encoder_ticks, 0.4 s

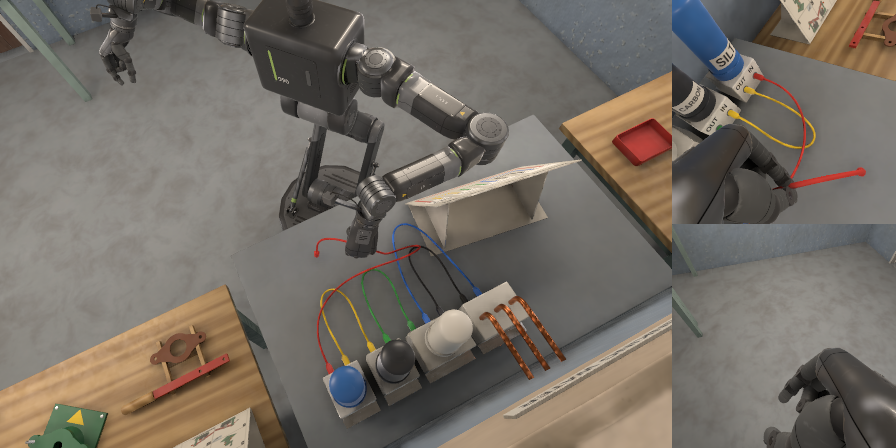R joints 128 108 -85 135 -96 105 -74, 278 -441 1209, 42 39 -82, 31 -91 -27, 16, tips 15 25 124, 15 69 126, 7 44 74, -10 40 66, -22 39 60. L joints 83 79 -80 115 82 -73 62, 401 327 1052, -24 -33 -91, -90 -28 34, 0, tips 14 -42 124, 17 -51 125, 6 -45 63, -10 -43 56, -22 -42 51. Torso joints 371. Base. Camera 762 541 2089, -34 -24 -91, -45 89 -6
3505,3275,1083,3579,950,3242,1210,16,15,25,124,15,69,126,7,44,74,-10,40,66,-22,39,60,2996,2942,1132,3361,2980,1212,2748,0,14,-42,124,17,-51,125,6,-45,63,-10,-43,56,-22,-42,51,371,0,0,2048

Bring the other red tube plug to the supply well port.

3506,3274,1082,3579,950,3242,1210,17,15,25,125,15,69,126,7,44,75,-10,40,66,-21,39,60,2982,2933,1125,3360,2947,1221,2772,0,21,-84,97,27,-9,96,6,-45,63,-10,-43,56,-21,-42,51,371,0,0,2048
